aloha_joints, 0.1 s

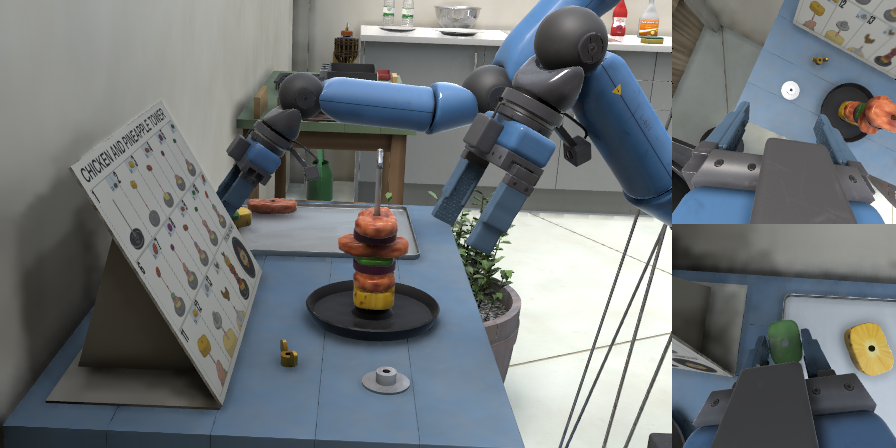R joints -3 34 63 2 -61 -4, 759 -171 77, 58 6 -81, 11 -99 1, 48. L joints 17 9 128 6 -109 -8, 504 325 199, 46 5 -88, 10 -100 0, 94. Torso joints 680. Base. Camera 778 1197 474, -14 -94 -30, -99 14 3
[0.301, 0.149, 2.237, 0.100, -1.908, -0.145, 1.00, -0.057, 0.586, 1.091, 0.033, -1.059, -0.067, 0.51, 0.680, 0.000, 0.000, 0.000]

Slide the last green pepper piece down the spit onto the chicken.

[0.300, 0.149, 2.237, 0.100, -1.908, -0.144, 1.00, -0.065, 0.562, 1.181, 0.077, -1.129, -0.141, 0.48, 0.680, 0.000, 0.000, 0.000]
